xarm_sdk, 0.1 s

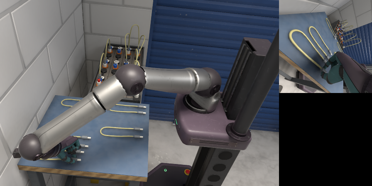R 547 218 25, -41 0 -91, 0 -100 0, 2, tips 15 34 124, 16 58 125, 6 45 63, -10 42 56, -22 42 51. Base. Camera 332 763 792, -2 -79 -61, -100 -5 9
arm.set_servo_cartesian([547.4, 218.0, 25.1, -179.9, 24.3, -0.1])
arm.set_gripper_position(18)
arm.move_thumb(14.8, 34.4, 123.9)
arm.move_index(15.8, 57.9, 125.2)
arm.move_middle(6.3, 45.1, 63.1)
arm.move_ring(-10.1, 42.0, 56.2)
arm.move_little(-22.0, 42.1, 51.0)
base.move(0.0, 0.0, 0.0)

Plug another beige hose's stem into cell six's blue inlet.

arm.set_servo_cartesian([548.5, 215.5, 69.2, -179.0, 20.3, 3.3])
arm.set_gripper_position(0)
arm.move_thumb(16.8, 51.6, 117.8)
arm.move_index(18.8, 40.4, 118.1)
arm.move_middle(6.3, 45.1, 62.9)
arm.move_ring(-10.1, 43.0, 55.8)
arm.move_little(-21.6, 42.1, 50.8)
